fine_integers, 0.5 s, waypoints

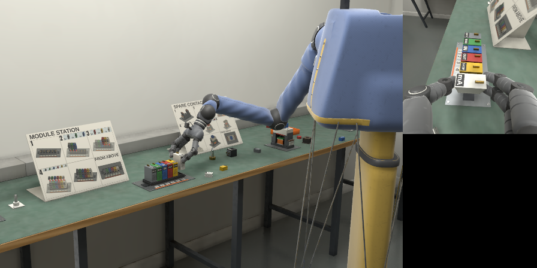R 761 -95 99, 48 46 -74, 70 -71 1, 51, tips 0 -36 176, 15 37 177, -15 37 178. Base. Camera 532 2335 853, 5 -97 -25, -100 -5 1
76122,-9486,9935,-25033,-10383,-9729,5065,0,-3613,17564,1517,3702,17749,-1517,3703,17761,0,0,0

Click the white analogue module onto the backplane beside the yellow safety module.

76895,-8636,8575,-24956,-10305,-9742,3571,0,694,15762,1517,108,16553,-1517,8,16466,3,-1,2
